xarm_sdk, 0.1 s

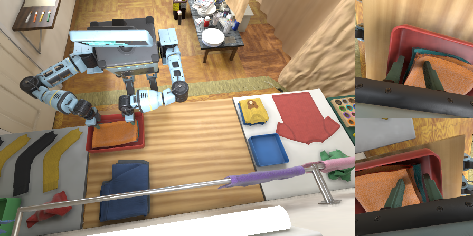R 424 -273 832, 1 0 -100, -100 4 -1, 41. L 433 -52 831, 0 0 -100, 100 -3 0, 40. Base. Camera 941 131 1835, -42 9 -90, 18 98 2
right.set_servo_cartesian([423.6, -273.3, 831.9, -179.4, 0.2, -92.3])
right.set_gripper_position(315)
left.set_servo_cartesian([433.2, -51.7, 830.7, 180.0, 0.2, 88.1])
left.set_gripper_position(313)
base.move(0.0, 0.0, 0.0)

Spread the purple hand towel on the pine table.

right.set_servo_cartesian([423.6, -273.3, 846.9, -179.4, 0.2, -92.3])
left.set_servo_cartesian([433.2, -51.7, 845.7, 180.0, 0.2, 88.1])
